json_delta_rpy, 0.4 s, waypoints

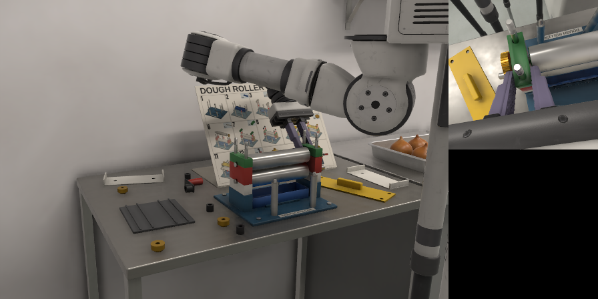R 406 -319 134, -47 50 -73, 72 69 1, 21. Base. Camera 266 776 400, 30 -92 -25, -95 -31 0

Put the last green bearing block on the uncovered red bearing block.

{"arm": {"position": {"x": 0.1, "y": -0.1, "z": -0.9}, "rotation": {"roll": -0.2, "pitch": -0.2, "yaw": -0.4}, "grip": 0.31}, "base": {"forward": -0.3, "left": -0.3, "turn_left": 0.0}}
